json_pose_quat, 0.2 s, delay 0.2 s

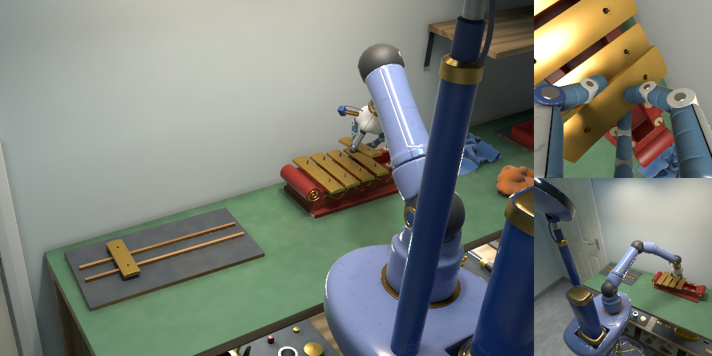R 623 -294 152, 42 -1 -91, 42 -88 20, 29, tips 0 -28 147, 8 5 139, -26 17 147. Base. Camera -623 831 1042, 71 -47 -52, -53 -85 4
{"arm": {"position": [0.623, -0.294, 0.152], "rotation": [0.056, 0.948, 0.233, 0.208], "gripper": 0.029, "thumb": [0.000, -0.028, 0.147], "index": [0.008, 0.005, 0.139], "middle": [-0.026, 0.017, 0.147]}, "base": [0.000, 0.000, 0.000]}

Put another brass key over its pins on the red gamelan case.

{"arm": {"position": [0.624, -0.366, 0.149], "rotation": [0.065, 0.948, 0.231, 0.211], "gripper": 0.013, "thumb": [0.000, -0.008, 0.139], "index": [0.006, 0.003, 0.138], "middle": [-0.006, -0.006, 0.134]}}
